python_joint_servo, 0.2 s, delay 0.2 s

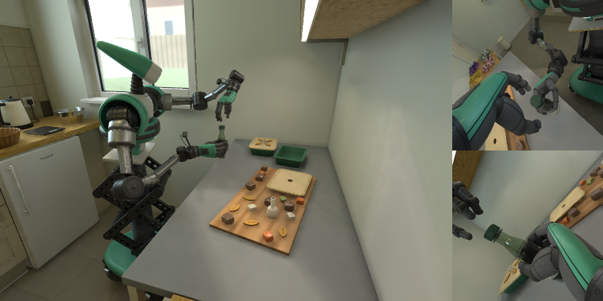R joints 12 35 -50 127 -64 -50 173, 470 -27 141, 69 72 10, 72 -69 6, 30, tips 14 26 124, 20 72 125, 4 71 124, -13 70 121, -29 74 109. L joints 93 13 -54 68 108 -106 -60, 479 -12 271, -1 0 -100, 56 83 0, 62, tips 15 -9 124, 24 -85 125, 6 -86 125, -10 -40 66, -21 -39 60. Torso joints 240. Base. Camera 451 -1181 540, 3 93 -36, 100 -4 0
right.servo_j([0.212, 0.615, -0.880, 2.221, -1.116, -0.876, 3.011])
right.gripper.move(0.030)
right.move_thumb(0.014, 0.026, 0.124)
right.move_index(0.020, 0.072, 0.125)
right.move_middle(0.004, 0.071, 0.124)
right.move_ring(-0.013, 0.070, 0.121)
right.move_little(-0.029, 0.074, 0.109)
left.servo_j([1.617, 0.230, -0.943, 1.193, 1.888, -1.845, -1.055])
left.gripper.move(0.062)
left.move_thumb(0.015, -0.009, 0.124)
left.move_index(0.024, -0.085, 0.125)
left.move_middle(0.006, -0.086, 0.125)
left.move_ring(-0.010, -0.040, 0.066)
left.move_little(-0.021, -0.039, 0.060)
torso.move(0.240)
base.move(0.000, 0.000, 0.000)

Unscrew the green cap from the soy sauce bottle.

right.servo_j([-0.223, 0.121, -0.448, 2.190, -1.482, -0.288, 2.997])
right.gripper.move(0.015)
right.move_thumb(0.016, 0.054, 0.114)
right.move_index(0.020, 0.053, 0.120)
right.move_middle(0.004, 0.067, 0.123)
right.move_ring(-0.013, 0.066, 0.120)
right.move_little(-0.029, 0.073, 0.109)
left.servo_j([1.707, 0.135, -1.077, 1.092, 2.014, -1.855, -1.222])
left.move_thumb(0.015, -0.008, 0.124)
left.move_middle(0.006, -0.085, 0.125)
left.move_ring(-0.010, -0.040, 0.067)
